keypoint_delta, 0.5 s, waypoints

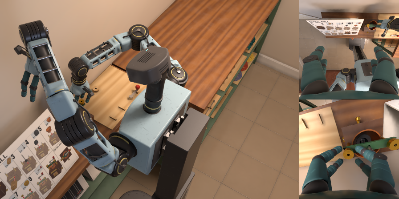R -193 1405 1174, 0 100 0, -68 0 -73, 29, tips 18 -23 131, 19 22 131, -19 23 131, -19 -23 131. L -274 989 891, 0 100 0, 51 0 86, 112, tips 19 66 131, 19 -66 131, -19 -66 131, -19 66 131. Base. Camera 1572, 7 76 65, 100 -9 0

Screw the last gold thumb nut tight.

R487499498468501503530500497t500506500i500496500m500497500r500504500 L500500500500500500500500500 B500500500
